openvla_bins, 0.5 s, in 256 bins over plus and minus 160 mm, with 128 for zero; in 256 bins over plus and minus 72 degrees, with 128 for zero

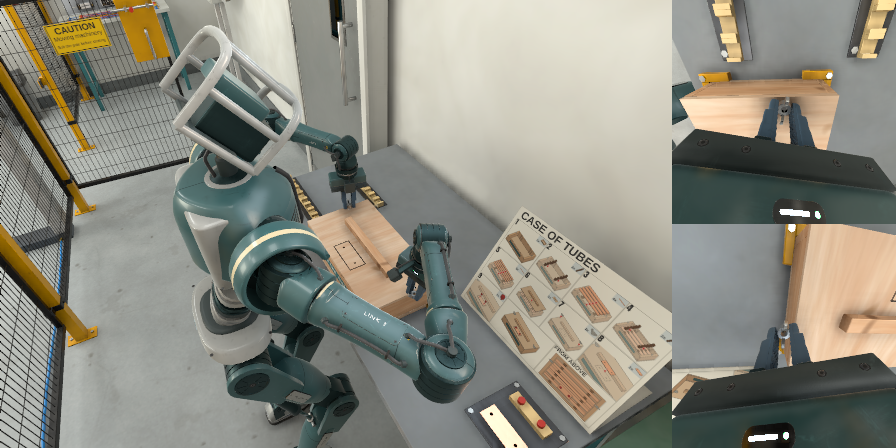R 196 171 1026, -3 68 74, -69 -54 47, 16. L 42 -65 1333, 7 75 66, 98 -17 9, 17. Base. Camera 941, -8 -75 -66

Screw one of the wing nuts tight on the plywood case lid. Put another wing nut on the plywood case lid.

123 108 139 118 135 122 20 128 128 128 128 128 128 19 128 128 128
